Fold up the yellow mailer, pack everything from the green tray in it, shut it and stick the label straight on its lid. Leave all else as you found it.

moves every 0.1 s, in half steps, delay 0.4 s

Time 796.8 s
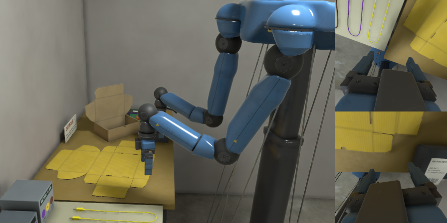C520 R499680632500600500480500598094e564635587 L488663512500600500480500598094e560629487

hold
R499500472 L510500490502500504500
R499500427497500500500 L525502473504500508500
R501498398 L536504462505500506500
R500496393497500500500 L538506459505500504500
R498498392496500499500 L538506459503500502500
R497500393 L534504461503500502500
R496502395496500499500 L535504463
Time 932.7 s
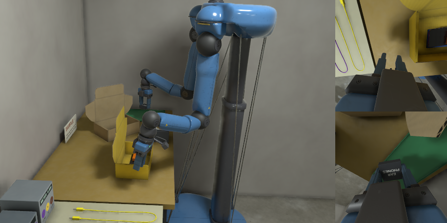C520 R473678737499600501420499560055e541638704 L478677535478597500533508594029e548639588

R517500393500484500500
R513500392498484499500
R511500391498484499500
R511500391497484500500
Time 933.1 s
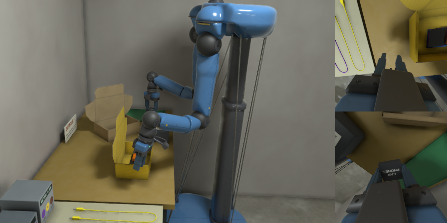C520 R485678712500600501414499550055e561638697 L478677535478597500533508594029e548639588

R510500393497482500500
R508502392498482499500
R510502390498484499500
R508500389497484500500
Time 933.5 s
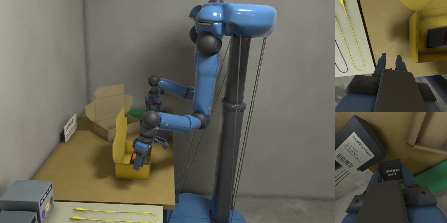C520 R488678692500600501409499541055e565638700 L478677535478597500533508594029e548639588

R506500388497484500500
R504500388498486499500
R497500390498486499500
R490502390498488499500
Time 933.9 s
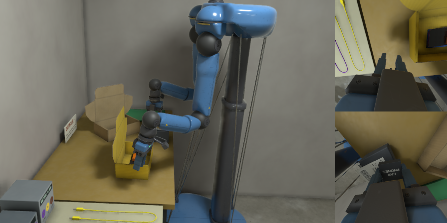C520 R490678668500600501404500529055e560638703 L478677535478597500533508594029e548639588

R482502390498490499500
R477502390497492500500
R470502393499492502500
R467502393500494500500
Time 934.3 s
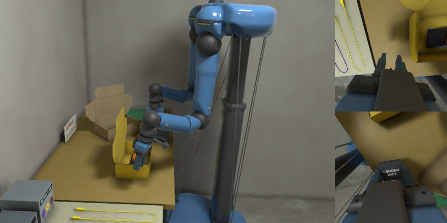C520 R491678644500600501402500518055e549639698 L478677535478597500533508594029e548639588

R464502394498494499500
R463504395497494500500
R462502397499494502500
R462502397499494502500
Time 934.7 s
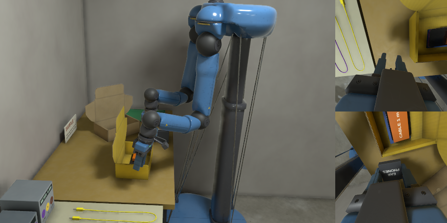C520 R485679620500600501401500512055e537636683 L478677535478597500533508594029e548639588

R462502400
R464502404497496500500
R474500431
R488498469
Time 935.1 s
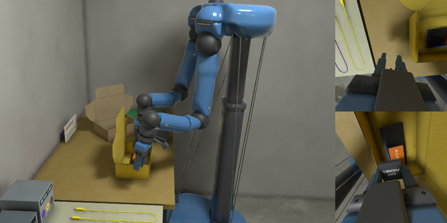C520 R478680597500600501400500507055e526628664 L478677535478597500533508594029e548639588

hold
hold
hold
hold
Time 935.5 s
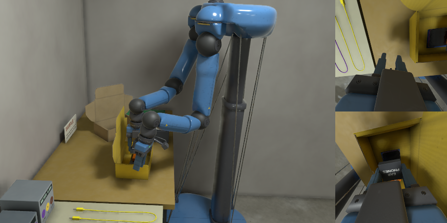C520 R472681580500600500400500505055e516614647 L478677535478597500533508594029e548639588

R500542500
R500582500
R500580500
R498558499
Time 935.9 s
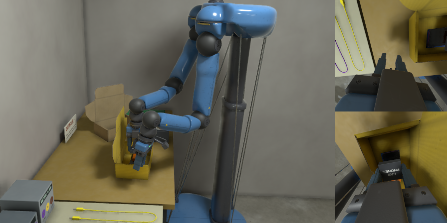C520 R472680580500600500400500505055e516614646 L478677535478597500533508594029e548639588

R500538500499500502500
R500518500
hold
hold
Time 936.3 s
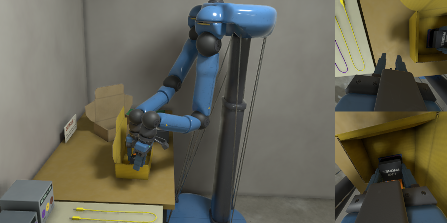C520 R472695580500600500400500505055e514610643 L478677535478597500533508594029e548639588

hold
hold
hold
R502498501
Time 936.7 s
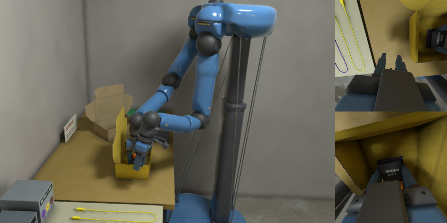C520 R472699580499600500400499505055e512606641 L478677535478597500533508594029e548639588

hold
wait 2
R500504503500498500500
R500508507501498498513
hold
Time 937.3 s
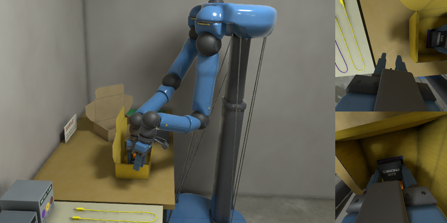C520 R472699580499600499400499505055e512607641 L478677535478597500533508594029e548639588

hold
R502500501
hold
hold
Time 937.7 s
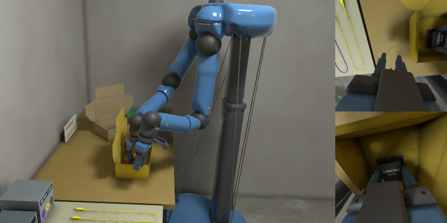C520 R472700581500600500400500504055e512606641 L478677535478597500533508594029e548639588

hold
R498468499 L500498513
R498436499 L503496527
R502428507500502500497 L504494535
R505428526499506502500 L505492541
